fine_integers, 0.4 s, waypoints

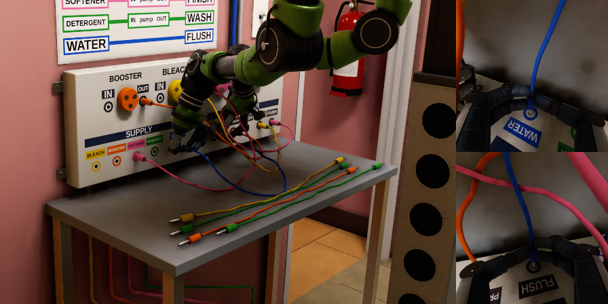R 542 -69 71, 27 18 -95, -4 98 17, 4, tips 0 -9 126, 12 11 131, -12 13 131. L 544 70 72, 29 -37 -88, 5 93 -38, 4, tips 0 10 126, 12 -10 130, -12 -12 132. Base. Camera -532 1157 530, 63 -72 -29, -75 -66 4
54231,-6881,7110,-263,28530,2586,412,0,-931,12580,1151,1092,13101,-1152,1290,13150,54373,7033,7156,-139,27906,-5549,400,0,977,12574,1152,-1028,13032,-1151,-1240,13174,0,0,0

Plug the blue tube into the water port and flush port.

56802,-6841,7394,-254,28550,2576,0,0,668,11482,1152,-506,12053,-1152,-507,11999,56844,7024,7471,-159,27921,-5534,0,0,-632,11473,1152,473,12073,-1152,603,11992,-49,-6,-1
